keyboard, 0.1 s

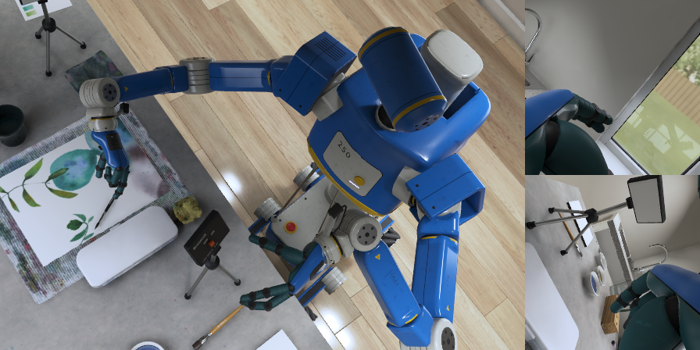R -178 1437 580, -25 83 -50, 59 -28 -76, 44, tips 15 6 125, 15 87 125, 6 43 74. L 136 1115 295, -98 16 12, 12 1 99, 96, tips 15 12 123, 21 -106 124, 4 -106 125. Base. Camera 2393, 13 91 40, 99 -14 0

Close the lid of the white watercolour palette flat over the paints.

esc
